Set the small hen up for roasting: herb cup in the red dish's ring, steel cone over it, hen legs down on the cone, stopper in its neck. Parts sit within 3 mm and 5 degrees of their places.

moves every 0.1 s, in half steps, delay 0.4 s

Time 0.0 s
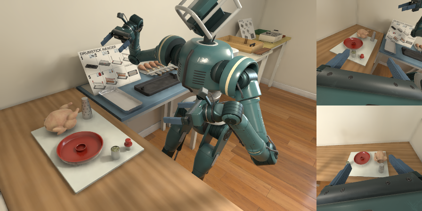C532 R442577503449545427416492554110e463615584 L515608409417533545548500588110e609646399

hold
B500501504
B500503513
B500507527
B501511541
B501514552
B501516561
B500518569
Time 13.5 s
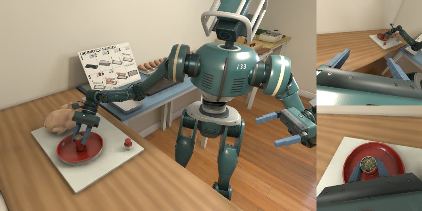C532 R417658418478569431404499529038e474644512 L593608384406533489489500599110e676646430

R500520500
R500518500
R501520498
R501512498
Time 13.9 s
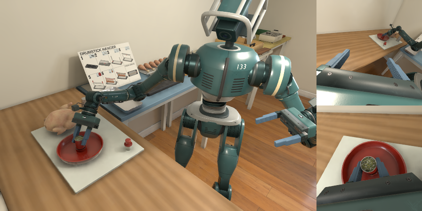C532 R417660418479569431404500529038e474644512 L593608384406533489489500599110e676646430

hold
hold
hold
R501508498500500500540
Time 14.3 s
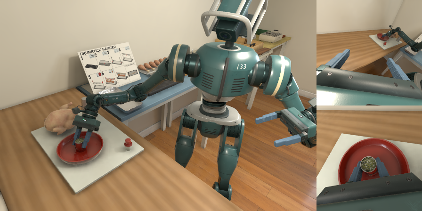C532 R417663418479569431404500529038e475645512 L593608384406533489489500599110e676646430

hold
R500504500
R499494502
R501484507
R502472513
R503458529
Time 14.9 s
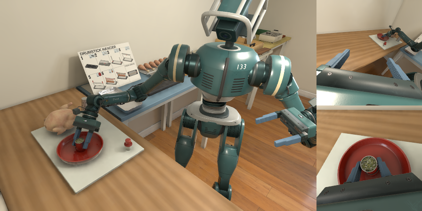C532 R417664418479569431404500529049e475645512 L593609384406533489489500599110e676646430

R503448545500504500500e507494524
R500442566500514500500
R497440585499526497500
R493442601501536498500
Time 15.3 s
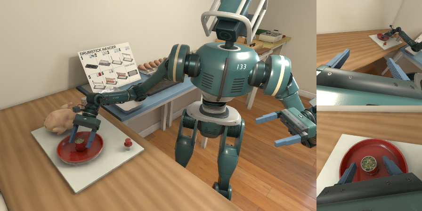C532 R417662419478569430404500529078e475645513 L593608384406533489489500599110e676646430

R491446609500542500500
R490452615500544500500
R488458619500546500500
R486466618500546500500e538508523
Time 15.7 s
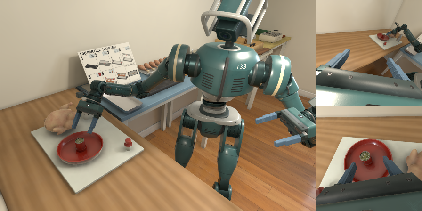C532 R418651430474569432407500536078e478644520 L593608384406533489489500599110e676646430

R485472615500542500500e535508519
R485480606501536498500e530504516
R486488597501530498500
R486498579500520500500
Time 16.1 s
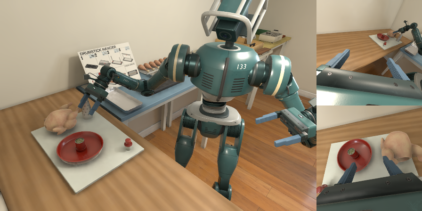C532 R416639457453568445424500565078e487644529 L593608384406533489489500599110e676646430

R487506561502510501500
R487512541
R488516523
R492512507
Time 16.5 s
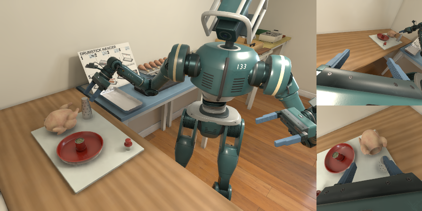C532 R413634479440569459444501583078e494645532 L593608384406533489489500599110e676646430

R497506501
hold
hold
hold
